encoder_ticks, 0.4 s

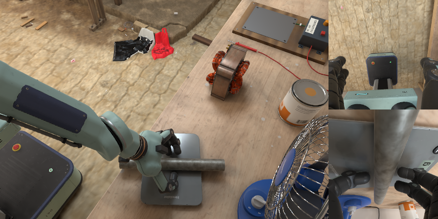R joints 84 12 15 108 16 15 -126, 307 -815 27, 37 -39 -84, 84 52 13, 49, tips 0 -37 158, 15 36 160, -15 34 160. L joints -40 34 -3 79 -43 96 102, 530 -46 227, 0 0 -100, 0 -100 0, 152, tips 0 92 177, 15 -91 178, -15 -91 178. Torso joints 451. Camera 46 -936 734, 48 29 -83, 51 -86 0
3007,2188,2221,3272,2231,2221,613,49,0,-37,158,15,36,160,-15,34,160,1593,2430,2011,2945,1554,3143,3207,152,0,92,177,15,-91,178,-15,-91,178,451

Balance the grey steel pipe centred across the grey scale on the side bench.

2985,2151,2198,3260,2193,2274,636,60,0,-43,170,15,43,171,-15,40,170,1593,2430,2011,2945,1554,3143,3207,152,0,92,177,15,-91,178,-15,-91,178,451
